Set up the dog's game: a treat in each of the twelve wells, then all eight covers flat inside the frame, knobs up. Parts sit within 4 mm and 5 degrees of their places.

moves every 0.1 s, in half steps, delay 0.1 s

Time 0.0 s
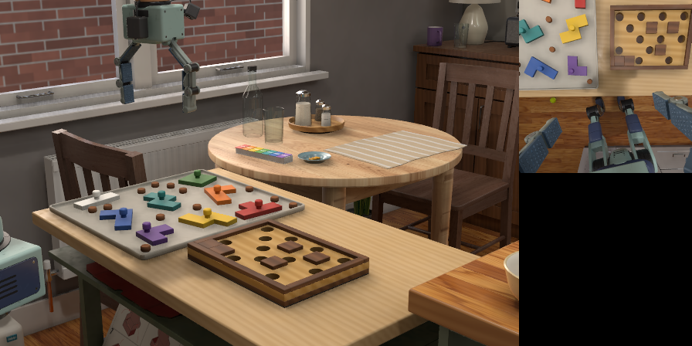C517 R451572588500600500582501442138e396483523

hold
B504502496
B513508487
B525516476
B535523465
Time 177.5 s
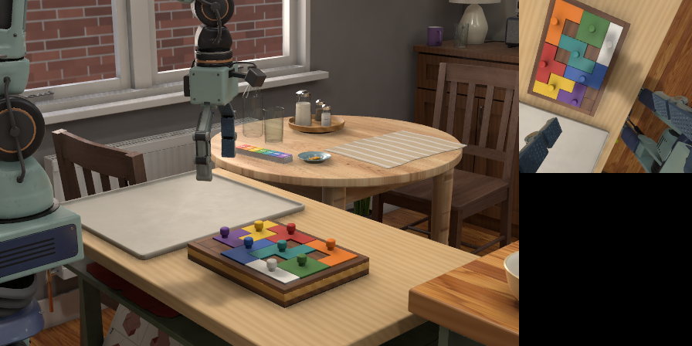C517 R479597572500600501477501403138e404482556

hold
hold
hold
hold
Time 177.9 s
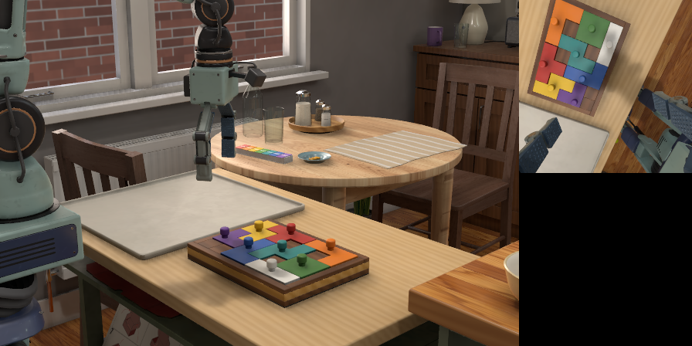C517 R479597572500600501477501403138e404482556

done
